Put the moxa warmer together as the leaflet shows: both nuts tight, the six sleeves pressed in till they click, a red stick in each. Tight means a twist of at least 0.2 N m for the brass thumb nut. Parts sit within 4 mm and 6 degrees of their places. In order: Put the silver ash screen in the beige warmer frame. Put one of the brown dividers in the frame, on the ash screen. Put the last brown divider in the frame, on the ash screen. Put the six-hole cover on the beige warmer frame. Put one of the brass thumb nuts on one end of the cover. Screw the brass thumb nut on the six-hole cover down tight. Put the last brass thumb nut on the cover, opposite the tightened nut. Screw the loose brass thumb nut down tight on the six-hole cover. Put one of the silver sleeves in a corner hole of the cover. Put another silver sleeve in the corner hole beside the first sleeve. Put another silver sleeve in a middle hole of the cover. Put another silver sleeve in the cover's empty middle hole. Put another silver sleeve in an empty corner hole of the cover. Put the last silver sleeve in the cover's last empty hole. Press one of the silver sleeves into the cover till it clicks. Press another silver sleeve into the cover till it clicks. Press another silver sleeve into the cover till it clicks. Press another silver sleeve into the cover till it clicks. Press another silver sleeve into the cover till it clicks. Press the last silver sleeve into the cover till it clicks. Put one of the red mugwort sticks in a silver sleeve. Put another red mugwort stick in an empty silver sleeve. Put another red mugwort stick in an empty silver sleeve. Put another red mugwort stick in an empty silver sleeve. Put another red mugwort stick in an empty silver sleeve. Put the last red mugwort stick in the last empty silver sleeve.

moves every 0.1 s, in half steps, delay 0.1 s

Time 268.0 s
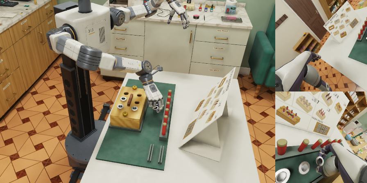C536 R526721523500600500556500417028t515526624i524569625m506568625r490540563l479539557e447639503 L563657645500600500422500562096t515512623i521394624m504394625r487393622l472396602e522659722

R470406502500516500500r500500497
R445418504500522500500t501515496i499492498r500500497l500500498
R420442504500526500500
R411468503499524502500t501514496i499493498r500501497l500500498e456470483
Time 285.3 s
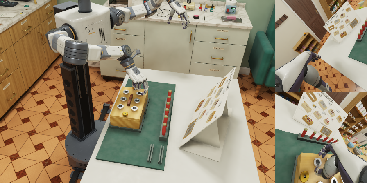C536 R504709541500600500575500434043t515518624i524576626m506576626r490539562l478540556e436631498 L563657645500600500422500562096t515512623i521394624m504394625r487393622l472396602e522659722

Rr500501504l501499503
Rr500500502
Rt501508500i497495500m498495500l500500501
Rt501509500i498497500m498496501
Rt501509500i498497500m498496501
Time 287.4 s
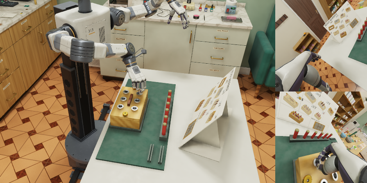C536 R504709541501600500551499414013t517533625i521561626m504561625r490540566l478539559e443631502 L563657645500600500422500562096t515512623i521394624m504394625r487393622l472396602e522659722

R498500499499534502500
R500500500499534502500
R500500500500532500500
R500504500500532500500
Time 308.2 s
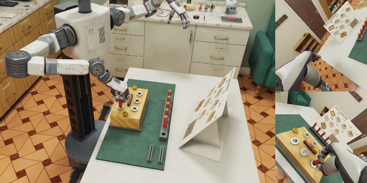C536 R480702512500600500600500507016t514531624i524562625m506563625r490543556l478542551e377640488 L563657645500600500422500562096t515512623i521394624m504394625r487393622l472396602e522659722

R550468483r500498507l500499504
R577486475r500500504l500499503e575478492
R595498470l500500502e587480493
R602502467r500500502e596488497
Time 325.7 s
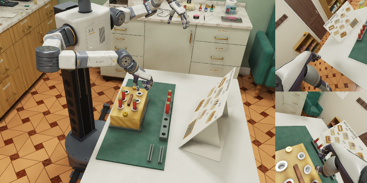C536 R513695524499600500595501532029t515525624i524569625m506569625r490541565l479539559e417635489 L563657645500600500422500563096t515512623i521394624m504394625r487393622l472396602e522659722

R602522484499502497500r500499501e587520525
R599530485e585530528
R583540488e573534527
R562546491e556536523
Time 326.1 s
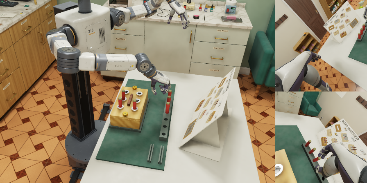C536 R534700521500600500595500532029t515525624i524569625m507569625r490540566l479539560e435641495 L563657645500600500422500562096t515512623i521394624m504394625r487393622l472396602e522659722

R536540493e533528515
R515532496e513520506
R504522498e506514502
R501512498e500506500
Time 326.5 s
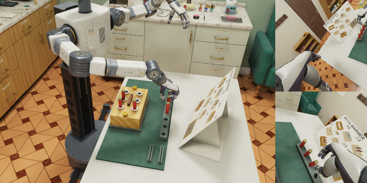C536 R541708520500600500595500532029t515525624i524569625m507569625r490540566l479539560e439646497 L563657645500600500422500563096t515512623i521394624m504394625r487393622l472396602e522659722

R500504500
R500502500
hold
hold
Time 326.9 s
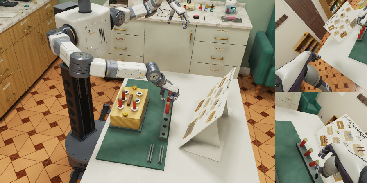C536 R541709520500600500595500532029t515525624i524569625m507569625r490540566l479539560e439646497 L563657645500600500422500562096t515512623i521394624m504394625r487393622l472396602e522659722

R500514500
R502528501
R502532501
R500526500500498500500
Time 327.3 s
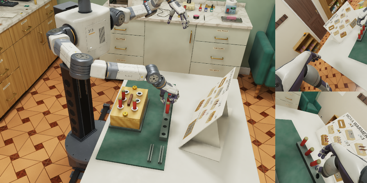C536 R541714520500600500595500532029t515525624i524569625m507569625r490540566l479539560e440649498 L563657645500600500422500562096t515512623i521394624m504394625r487393622l472396602e522659722

hold
R499504502
hold
hold
Rt500506500i500494500m500494500
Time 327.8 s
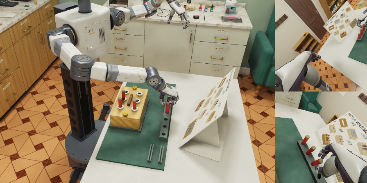C536 R541715520500600500595500532029t515525624i524569625m507569625r490540566l479539560e440650498 L563657645500600500422500562096t515512623i521394624m504394625r487393622l472396602e522659722

Rt500503500i500499500m500499500
Rt500507499i499497500m499496499r500500499l500500499
Rt500505500i500495500m500494500r501500500l501500500
Ri500495500m500495500r501500500
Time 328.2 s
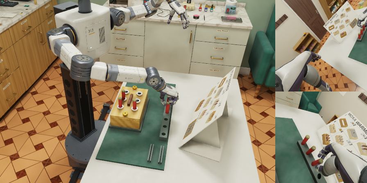C536 R541715520500600500595500532019t515531624i523565626m506564625r490540566l479539559e440650498 L563657645500600500422500562096t515512623i521394624m504394625r487393622l472396602e522659722

Rt500503500i500495500m500495500r500500501l500500501
Rt500500499i500499500m500499500
Rt500505498i500498499m500497499r499500499l500500499
Rt500507498i499497499m500497498r500500497l501500497
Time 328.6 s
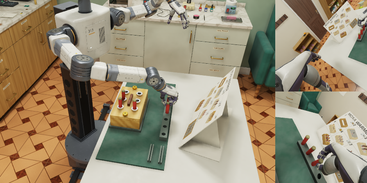C536 R541715520500600500595500532013t515532624i524561625m506561626r490540566l478539560e440650498 L563657645500600500422500562096t515512623i521394624m504394625r487393622l472396602e522659722

Rt500504499i500499499m500498498
R500496500i500499500m500497499r500500497l501500497
R500476500t500504499r500500497l500500497
R498450499t500506499i499498500e494466498
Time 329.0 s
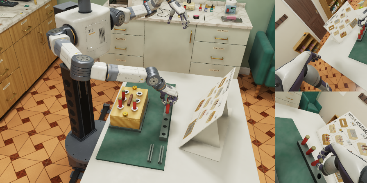C536 R541714520500600500595500532012t516533624i524560625m507561625r490540562l479539556e440649498 L563657645500600500422500562096t515512623i521394624m504394625r487393622l472396602e522659722

R488426499m499496498r500500497l500501498
R474414502i499497499m499495498r500500497l501501498
R452422506t500506498i500496499
R435436507t500507498r500501498l500501498
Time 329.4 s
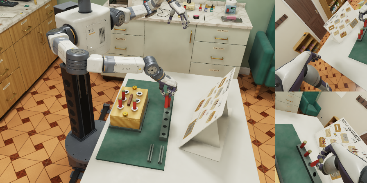C536 R537699521501600500595500532011t516534624i523560625m506561625r490540559l479540554e436641496 L563657646500600500422500562096t515512623i521394624m504394625r487393622l472396602e522659722

R421454507e427464475
R410468509502502501500t500508498r500501498e417470476
R407480510t500510497i499496499m500494498r500501499l500501499e418482479
R408488511e420490483
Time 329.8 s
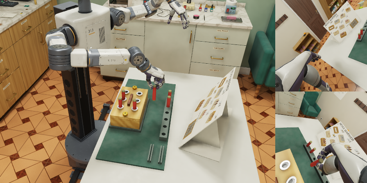C536 R517689523501600500595499531010t515534624i524559625m506561625r490541557l479541552e416633490 L563657645500600500422500563096t515512623i521394624m504394625r487393622l472396602e522659722

R418496510r499501499e427494487
R431502506r499501499
R456508504
R477516502t500508498r500501499
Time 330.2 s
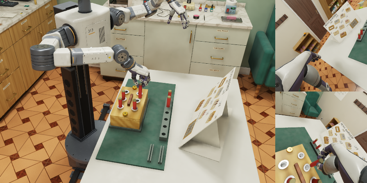C536 R503689524501600500595499531010t515534624i523559625m506561625r490542556l478541551e405632488 L563656645500600500422500563096t515512623i521394624m504394625r487393622l472396602e522659722

R492516502t500507498i500497499m500495498
R497510501
R498504499t500507498
Ri499498499
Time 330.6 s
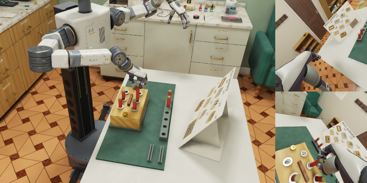C536 R501691525500600500595500532010t515534624i524558625m506561625r490543556l478541551e402634487 L563657645500600500422500562096t515512623i521394624m504394625r487393622l472396602e522659722

hold
hold
R499504504
R500508507500498500500
